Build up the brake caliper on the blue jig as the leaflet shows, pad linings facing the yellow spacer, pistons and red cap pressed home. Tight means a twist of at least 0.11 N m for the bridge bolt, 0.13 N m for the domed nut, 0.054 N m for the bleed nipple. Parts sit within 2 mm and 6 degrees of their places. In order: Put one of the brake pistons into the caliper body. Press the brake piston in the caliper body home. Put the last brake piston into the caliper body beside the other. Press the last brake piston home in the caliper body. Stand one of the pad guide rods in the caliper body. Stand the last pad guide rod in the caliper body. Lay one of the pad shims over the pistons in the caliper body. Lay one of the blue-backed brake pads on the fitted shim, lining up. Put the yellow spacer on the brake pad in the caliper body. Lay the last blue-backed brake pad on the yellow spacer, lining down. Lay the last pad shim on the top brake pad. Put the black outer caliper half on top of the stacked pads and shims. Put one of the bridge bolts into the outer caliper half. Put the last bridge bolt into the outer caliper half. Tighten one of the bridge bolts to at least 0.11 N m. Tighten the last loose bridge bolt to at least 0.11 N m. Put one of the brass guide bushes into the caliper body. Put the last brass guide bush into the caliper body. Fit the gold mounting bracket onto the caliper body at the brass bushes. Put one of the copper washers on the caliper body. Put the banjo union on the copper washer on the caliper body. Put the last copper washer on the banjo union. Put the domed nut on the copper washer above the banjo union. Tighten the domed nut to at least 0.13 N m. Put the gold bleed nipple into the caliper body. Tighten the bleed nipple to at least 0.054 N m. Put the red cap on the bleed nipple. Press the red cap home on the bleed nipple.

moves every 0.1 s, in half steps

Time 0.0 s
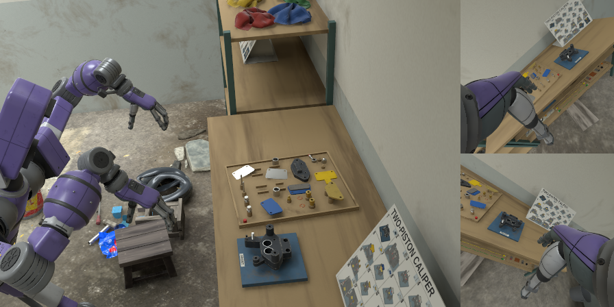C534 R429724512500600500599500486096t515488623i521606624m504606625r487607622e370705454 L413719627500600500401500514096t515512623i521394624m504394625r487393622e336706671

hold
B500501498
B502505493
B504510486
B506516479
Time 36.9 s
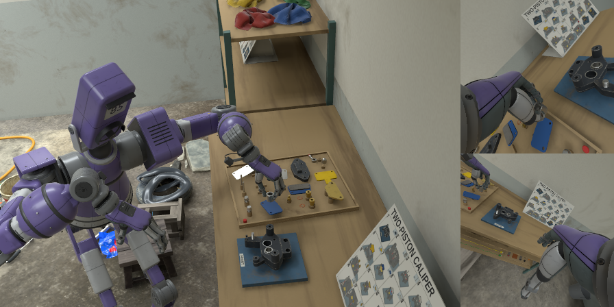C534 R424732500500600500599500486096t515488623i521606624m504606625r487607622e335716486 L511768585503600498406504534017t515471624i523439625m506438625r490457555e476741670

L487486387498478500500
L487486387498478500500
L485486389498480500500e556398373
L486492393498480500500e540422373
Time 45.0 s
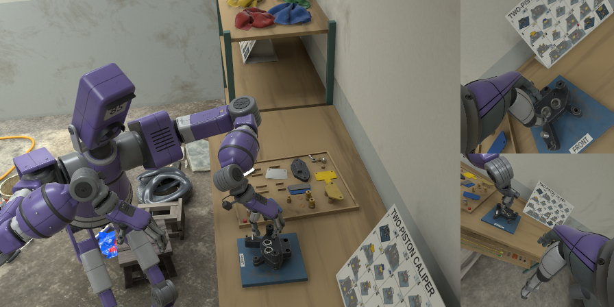C534 R424731500501600500599499486096t515488623i521606624m504606625r487607622e335716486 L506772547499600501401499511033t515478625i524430625m507429626r490460566e495711623

Li500501500m500502500
Li500499501m500502499
Lt500508501i499490502m499509494
Lt500521501i496476501m498522477
Lt500531499i494469498m499523462
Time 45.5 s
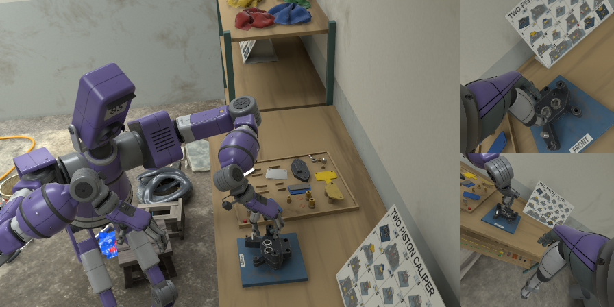C534 R424732500500600500599500486096t515488623i521606624m504606625r487607622e335716486 L506772547499600501401499511038t515483626i523421627m507441618r490460566e495711623

Lt500529497i493474496m499515461
Lm500505471
Li496494498m501502489
Lm501501494
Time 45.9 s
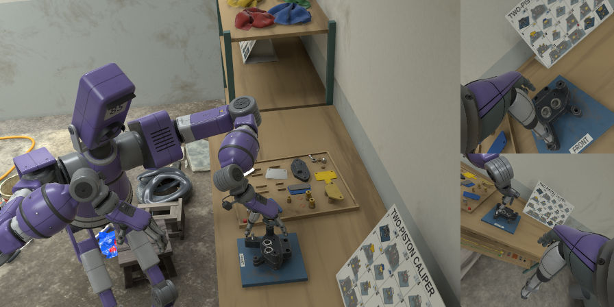C534 R424732500500600500599500486096t515488623i521606624m504606625r487607622e335716486 L506772547499600501401499511071t515511623i516395624m505456577r490460566e495711623

hold
hold
L499486506500504500500t500491501i500512502
L498476516500508500500t500485501i500517502
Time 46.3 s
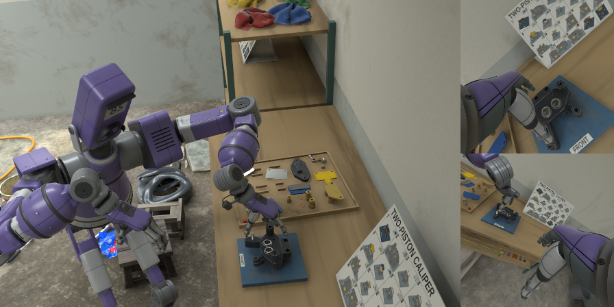C534 R424732500500600500599500486096t515488623i521606624m504606625r487607622e335716486 L506772547499600501401499512069t515511623i515396624m506457575r490460566e495711623

L494480535500518498500t500485501i500517501
L488494552500528498500t500488500i500513500
L484502570500540498500t500488500i500512500
L482504585500546498500t500486500i500513500
